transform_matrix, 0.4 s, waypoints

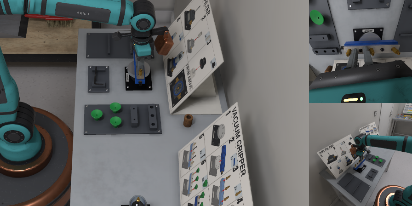R 540 -24 106, 0 0 -100, -13 99 0, 18. Camera 343 -1339 1370, 13 66 -74, 99 -12 7
matrix: -0.991 -0.132 0.003 0.540 -0.132 0.991 0.002 -0.024 -0.003 0.001 -1.000 0.106; gripper: 0.018

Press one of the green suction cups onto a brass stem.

matrix: -0.992 -0.128 0.019 0.537 -0.128 0.992 0.004 -0.027 -0.019 0.001 -1.000 0.129
